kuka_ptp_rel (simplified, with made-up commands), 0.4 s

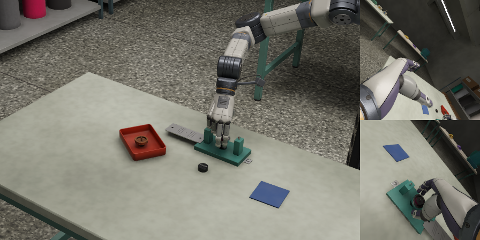R joints -35 58 32 106 64 -54 -2, 409 -535 52, 0 0 -100, 100 -1 0, 52, tips 15 13 125, 24 80 126, 6 80 126, -10 40 60, -22 41 55. L joints 31 17 -9 89 92 -53 30, 634 83 284, -8 -100 0, -99 8 -7, 96, tips 15 12 123, 21 -106 124, 4 -106 125, -13 -107 122, -28 -104 102. Torso joints 722. Base. Camera 1983 -362 1082, -84 -17 -52, -22 97 4

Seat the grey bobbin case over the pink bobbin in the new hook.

R: PTP_REL {A1 1.14, A2 2.48, A3 1.66, A4 -0.13, A5 1.95, A6 -2.60, A7 0.85}
R: GRIP(43.1)
R: SET_thumb({thumb_x 0.6, thumb_y 8.2, thumb_z -1.0})
R: SET_index({index_x -0.7, index_y -5.0, index_z -0.5})
R: SET_middle({middle_x 0.3, middle_y -4.2, middle_z -1.0})
R: SET_ring({ring_x 0.2, ring_y -0.2, ring_z 2.4})
R: SET_little({little_x 0.3, little_y -1.1, little_z 3.9})
L: PTP_REL {A1 0.04, A2 -0.04, A3 -0.03, A4 -0.11, A5 -0.01, A6 0.00, A7 -0.06}
